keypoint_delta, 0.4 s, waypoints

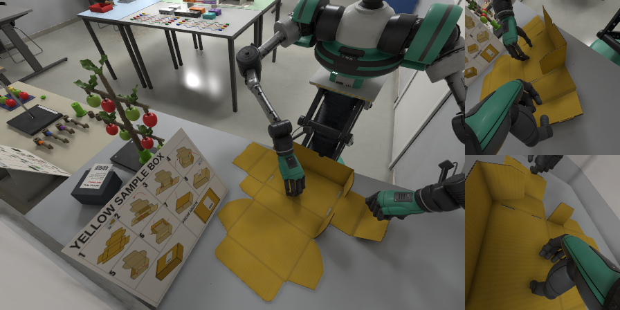R 180 699 456, 0 100 -1, 36 -1 -93, 52, tips 15 14 124, 21 80 125, 4 81 125, -12 81 121, -28 83 109. L 422 649 304, 11 99 -6, 87 -13 -48, 12, tips 18 -29 106, 17 -68 108, 6 -44 74, -10 -40 66, -22 -39 60. Base. Camera 1497, -5 75 66, 100 6 0

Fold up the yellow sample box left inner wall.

R500515501505500488494501517t504505501i499501500m499498500 L531512476476506513468498517t499503500i500500500m500500500l500500499 B500500500
